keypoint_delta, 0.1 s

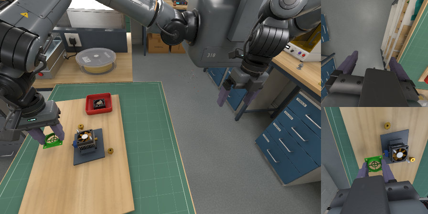R -304 412 265, 0 100 -1, 94 1 34, 40. L 286 339 395, 0 100 0, -99 0 -15, 94. Base. Camera 520, 5 70 71, 100 -7 0

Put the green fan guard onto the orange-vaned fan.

R530490513510500503492499497 L500500500 B500500500
